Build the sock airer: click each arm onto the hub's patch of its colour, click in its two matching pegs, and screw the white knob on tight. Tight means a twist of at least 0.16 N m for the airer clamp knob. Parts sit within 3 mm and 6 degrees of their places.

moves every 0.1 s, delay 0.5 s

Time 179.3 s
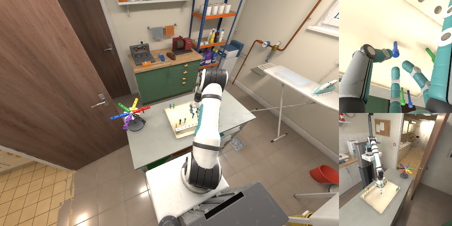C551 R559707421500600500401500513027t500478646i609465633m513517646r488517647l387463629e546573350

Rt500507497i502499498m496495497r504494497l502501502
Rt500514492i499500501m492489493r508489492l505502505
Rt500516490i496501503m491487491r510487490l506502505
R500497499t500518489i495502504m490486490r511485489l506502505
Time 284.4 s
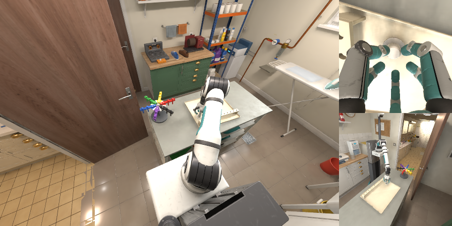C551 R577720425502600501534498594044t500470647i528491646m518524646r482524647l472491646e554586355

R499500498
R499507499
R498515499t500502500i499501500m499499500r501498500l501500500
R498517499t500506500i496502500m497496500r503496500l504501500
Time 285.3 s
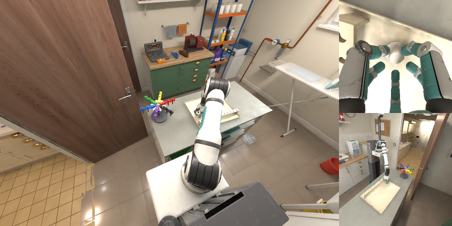C551 R576724424500600500530500595044t500470647i528491646m518524646r482524647l472491646e555589355

Rt500505497i494502497m496494496r504494496l505502497
Rt500510494i488504493m492489492r508489492l511504493
Rt500511494i487504492m491488492r509488492l512504493
R499498499t500512494i486505492m491487492r510487491l513504493
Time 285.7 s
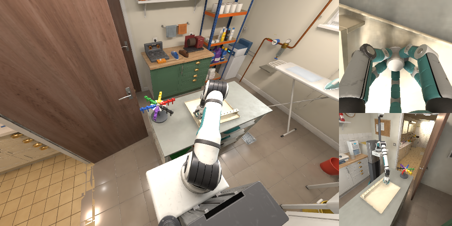C551 R576729424500600500530500595031t500477647i523493647m514519647r486519647l476492647e556592356

R498489499500498500500t500512494i485505491m490486491r510486491l514505493
R495480499500495500500r511486491
R486474499500486500500m490485491
R476473499500477500500
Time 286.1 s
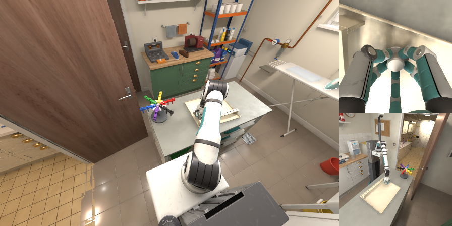C551 R576729424500600500530500595027t500479647i521493646m513518646r487517646l480493646e556592356

R470473500500471500500
R467475500500467500500
R467476499500466500500
R467476499499467500500
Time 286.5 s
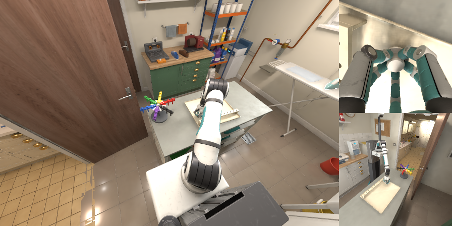C551 R575725424500600500526500596026t500479646i520493646m512518646r487517646l480494645e555589355

R467476500499467500500
R467476501500467500500
R467476500500467501500
R468476499500467501500
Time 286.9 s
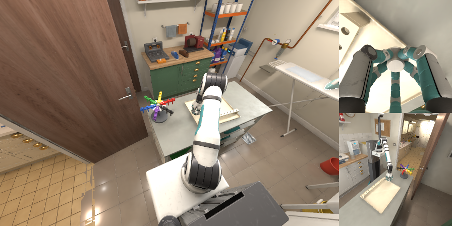C551 R564713424500600501485500599026t500479646i520493646m512517646r488517646l480494645e548579353

R468476500500467500500
R467476500500467500500
R467477500500467500500
R468478500500467500500
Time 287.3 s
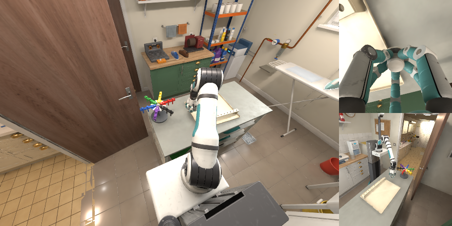C551 R549703425501600500439500579026t500479646i520493646m512517646r488517646l480494645e540572350

R468480500500467500500
R468481500500466501500
R468482500500466501500
R468484500500467500500
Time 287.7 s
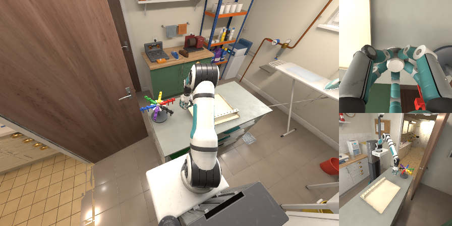C551 R535693425500600500408500539026t500479646i520493646m512517646r488517646l480494645e533566346

R467486500500467500500
R467486500500467500500
R468487500500467500500
R469489500500467500500
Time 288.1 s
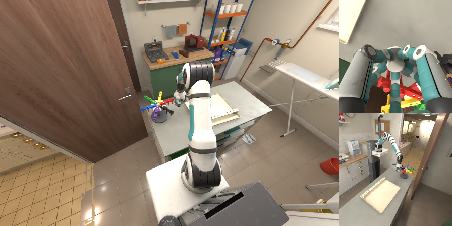C551 R520685426500600500401500489026t500479646i520493646m512517646r488517646l480494645e527562343

R468491500500467501500
R468493500499467501500
R468494500500467500500
R469495500500467500500t500513493i485506491m491485491r511487491l513505493
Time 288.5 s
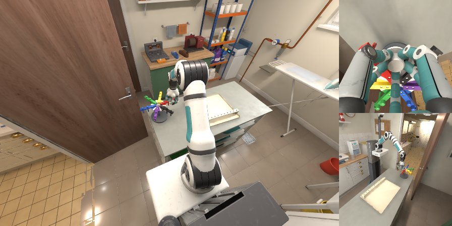C551 R506678426500600500418500442026t500479646i520493646m512517646r488517646l480494645e520561341

R471496500500469501500
R474497500500473501500
R481499499500480500500
R488499500500486500500
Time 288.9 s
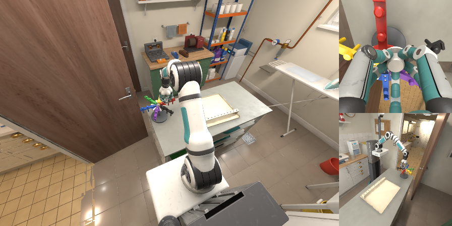C551 R492674427500600500456500410026t500479646i520493646m512517646r488517646l480494645e515562341

R495499500501493501500
hold
hold
hold
